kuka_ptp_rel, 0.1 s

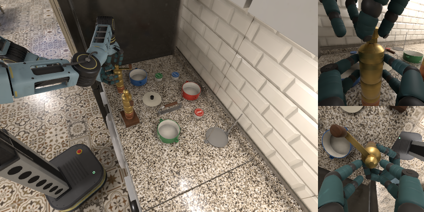R joints 68 7 -68 60 -119 94 41, 556 -36 206, 0 0 -100, -99 -11 0, 33, tips 19 -25 131, 19 25 131, -19 24 131, -19 -24 131. L joints 20 13 -54 65 19 21 96, 553 -53 133, 72 -69 1, -69 -72 0, 40, tips 18 29 131, 19 -28 130, -19 -28 131, -19 29 131. Torso joints 916. Base. Camera 192 -730 813, 45 41 -79, 72 -69 5

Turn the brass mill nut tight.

R: PTP_REL {A1 -0.04, A2 0.04, A3 0.14, A4 -0.05, A5 -0.10, A6 0.06, A7 1.37}
R: GRIP(18.8)
R: SET_thumb({thumb_x 0.0, thumb_y 5.0, thumb_z -1.0})
R: SET_index({index_x 0.0, index_y -8.0, index_z -2.0})
R: SET_middle({middle_x 0.0, middle_y -8.0, middle_z -2.0})
R: SET_ring({ring_x 0.0, ring_y 8.0, ring_z -2.0})
L: GRIP(25.3)
